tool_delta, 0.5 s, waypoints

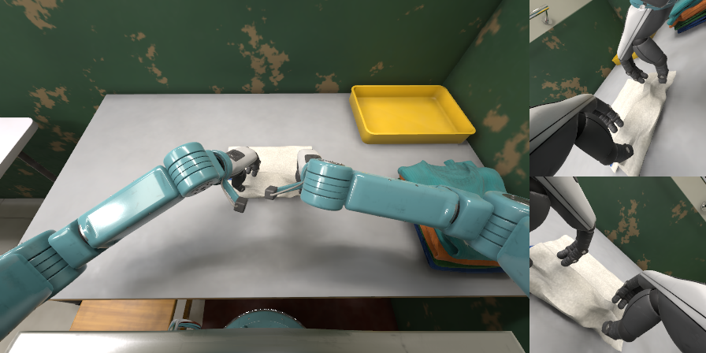R 93 487 315, 1 99 10, 11 -10 99, 35, tips 15 22 125, 21 72 125, 4 72 126. L -44 485 316, 4 100 9, -47 10 -87, 33, tips 15 -23 125, 21 -71 125, 4 -71 125. Base. Head 0 56. Camera 533, 0 83 56, 100 0 0

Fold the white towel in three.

R500501497500500498524t501488500i500512500m500512500 L502499498500500500525t500513500i500487500m500487500 B500500500 E500500
